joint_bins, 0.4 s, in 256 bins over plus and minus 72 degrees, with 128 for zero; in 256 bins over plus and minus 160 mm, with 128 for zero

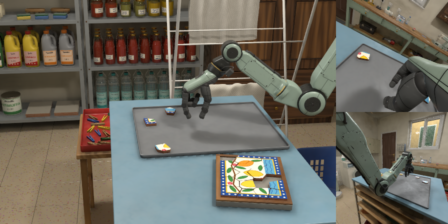R joints -19 19 108 7 -90 2, 612 242 75, -5 10 -99, 93 38 -1, 14, tips 19 33 149, 21 80 150, 8 52 90, -13 48 79. Torso joints 635. Base. Camera 53 1732 758, 38 -84 -39, -91 -41 1

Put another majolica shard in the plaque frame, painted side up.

146 144 102 140 135 109 31 128 128 128 128 128 128 128 128 128 128 128 128 128 128 128 128
